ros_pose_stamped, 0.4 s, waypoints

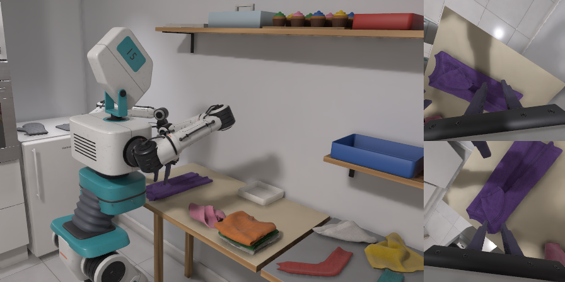R 301 18 871, 4 24 -97, 47 -86 -19, 38. L 469 173 879, 6 -13 -99, 78 62 -3, 41. Base. Camera -647 -1195 1514, 70 66 -28, 69 -72 4
right_pose: {position: {x: 0.3009, y: 0.0182, z: 0.8713}, orientation: {x: -0.964, y: -0.235, z: -0.050, w: 0.113}}
right_gripper: {position: 0.0382}
left_pose: {position: {x: 0.4688, y: 0.1728, z: 0.8787}, orientation: {x: 0.431, y: 0.899, z: -0.045, w: 0.056}}
left_gripper: {position: 0.0407}
base: {forward: 0.0000, left: 0.0000, turn_left: 0.000}

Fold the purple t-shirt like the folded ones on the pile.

right_pose: {position: {x: 0.2834, y: 0.0016, z: 0.8616}, orientation: {x: -0.881, y: -0.458, z: -0.081, w: 0.087}}
left_pose: {position: {x: 0.3689, y: 0.1698, z: 0.8709}, orientation: {x: 0.583, y: 0.811, z: -0.035, w: 0.031}}
